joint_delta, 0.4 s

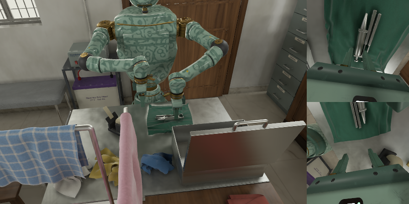R joints 87 17 -84 95 116 -114 25, 469 -29 111, 1 0 -100, 100 0 1, 60. L joints 96 30 -107 92 110 -84 -2, 511 144 41, 1 0 -100, -100 0 -1, 29. Torso joints 291. Base. Camera 1381 25 769, -81 0 -59, 3 100 -3

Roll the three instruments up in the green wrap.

R500500500499500500500500 L532507507517537472512500
